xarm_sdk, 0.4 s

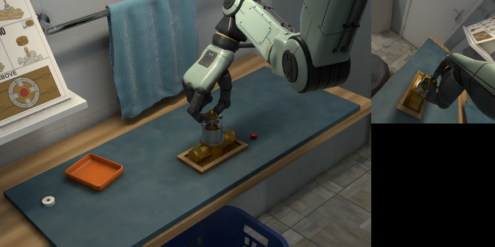R 450 -200 120, 0 0 -100, 36 93 0, 9, tips 23 36 129, 24 74 131, 8 54 76, -13 52 67. Camera -98 792 814, 45 -72 -53, -87 -50 -6
arm.set_servo_cartesian([450.3, -200.0, 120.3, -179.8, 0.2, 159.0])
arm.set_gripper_position(66)
arm.move_thumb(22.7, 35.9, 128.6)
arm.move_index(24.0, 74.0, 130.6)
arm.move_middle(8.2, 54.1, 75.9)
arm.move_ring(-13.4, 52.1, 66.9)

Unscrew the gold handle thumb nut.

arm.set_servo_cartesian([450.3, -199.6, 120.0, -179.9, -0.2, 167.8])
arm.set_gripper_position(78)
arm.move_thumb(22.8, 34.9, 128.5)
arm.move_index(23.9, 75.2, 130.6)
arm.move_middle(8.2, 54.1, 76.0)
arm.move_ring(-13.4, 52.1, 66.8)
